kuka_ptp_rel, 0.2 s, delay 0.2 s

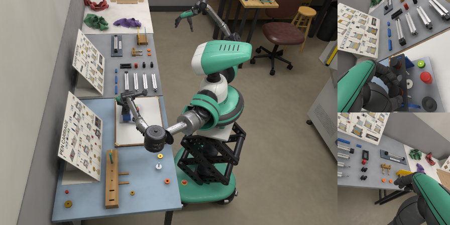R joints 126 93 -71 105 -87 98 -168, 404 -458 329, 0 1 -100, 100 0 0, 96, tips 15 -12 123, 21 106 124, 4 106 125, -13 107 122, -28 104 102. L joints 122 68 -112 114 96 -48 2, 508 187 96, -1 0 -100, -72 69 1, 18, tips 16 -31 124, 24 -64 125, 6 -63 125, -10 -41 58, -21 -41 52. Torso joints 199. Base. Camera -90 1158 1286, 22 -64 -73, -92 -38 6

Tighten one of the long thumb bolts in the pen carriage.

R: PTP_REL {A1 -0.02, A2 -0.01, A3 -0.02, A4 -0.05, A5 -0.01, A6 -0.03, A7 -0.03}
L: PTP_REL {A1 -4.91, A2 -6.46, A3 4.99, A4 -10.81, A5 10.06, A6 -13.28, A7 -25.63}
L: GRIP(2.9)
